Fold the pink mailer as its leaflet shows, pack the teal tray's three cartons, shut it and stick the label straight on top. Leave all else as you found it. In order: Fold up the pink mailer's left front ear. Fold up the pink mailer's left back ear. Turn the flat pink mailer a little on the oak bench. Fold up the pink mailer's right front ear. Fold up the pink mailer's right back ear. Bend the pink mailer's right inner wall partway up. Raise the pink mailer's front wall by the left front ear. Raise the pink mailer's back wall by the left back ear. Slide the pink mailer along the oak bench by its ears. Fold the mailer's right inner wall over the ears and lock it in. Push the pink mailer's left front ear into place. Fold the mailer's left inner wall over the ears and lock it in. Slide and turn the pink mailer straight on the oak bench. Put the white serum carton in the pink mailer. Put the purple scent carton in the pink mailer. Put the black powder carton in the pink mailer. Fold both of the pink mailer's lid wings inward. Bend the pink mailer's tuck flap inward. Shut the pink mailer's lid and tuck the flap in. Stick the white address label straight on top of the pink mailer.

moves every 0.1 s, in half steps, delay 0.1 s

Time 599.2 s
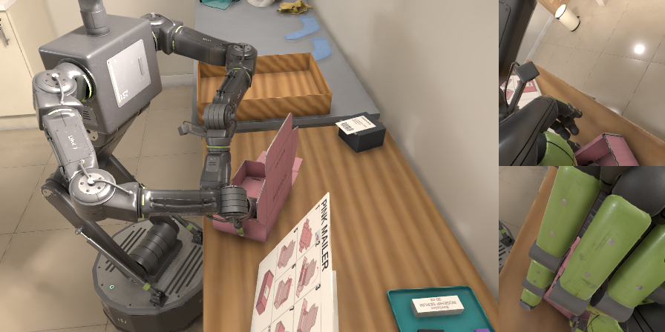C539 R490714441500600500529500596010t515534623i521560624m504558623r488558621l473560609e414651411 L476693448520598505530489595059t515485624i521398625m504423625r488423622l473426609e491637542

Lt500502500m500505500r500505500l500505500
Lm500505500r500505500l500505500
Lm500505500r500505500l500505500
Lm500505500r500505500l500505500
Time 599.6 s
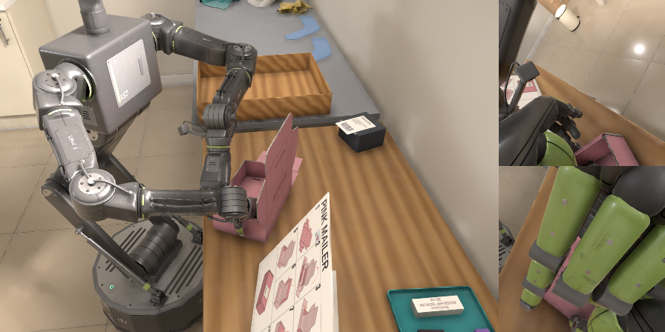C539 R490714441500600500529500596010t515534623i521560624m504558623r488558621l473560609e414651411 L476693448520598505530489595057t515486624i521398625m504429625r487429622l472432609e491637542

Lm500505500r500505500l500505500
Lm500505500r500505500l500505500
Lm500505500r500505500l500506500
Lm500505500r500505500l500506500
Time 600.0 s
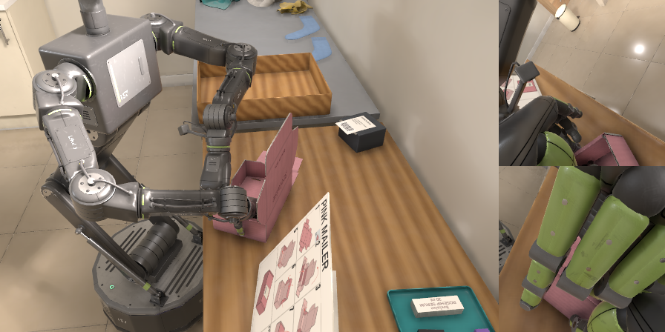C539 R490714441500600500529500596010t515534623i521560624m504558623r488558621l473560609e414651411 L476693448520598505530489595054t515486624i521398625m504436625r487436622l472439609e491637542

Lm500505500r500505500l500506500
Lm500505500r500505500
Lm500505500r500506500
Lm500506500r500506500
